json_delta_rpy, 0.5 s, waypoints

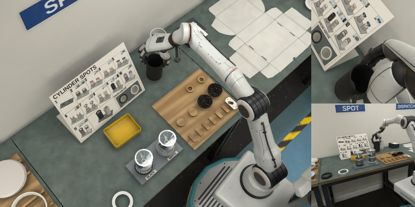R 794 -78 125, 0 0 -100, 91 41 0, 77, tips 21 16 177, 34 114 178, 9 114 178, -14 59 81, -31 59 73. Base. Camera 214 678 1566, 26 -36 -89, -76 -65 4

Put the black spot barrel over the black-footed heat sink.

{"arm": {"position": {"x": -32.3, "y": 46.8, "z": 70.9}, "rotation": {"roll": -0.1, "pitch": -0.1, "yaw": 9.6}, "grip": 0.45, "thumb": {"thumb_x": 1.4, "thumb_y": 26.7, "thumb_z": -3.0}, "index": {"index_x": -1.3, "index_y": -13.3, "index_z": -1.2}, "middle": {"middle_x": 0.5, "middle_y": -13.9, "middle_z": -2.9}, "ring": {"ring_x": -0.5, "ring_y": 1.0, "ring_z": -0.5}, "little": {"little_x": 0.6, "little_y": -0.1, "little_z": -0.4}}, "base": {"forward": 0.0, "left": -0.6, "turn_left": 0.0}}
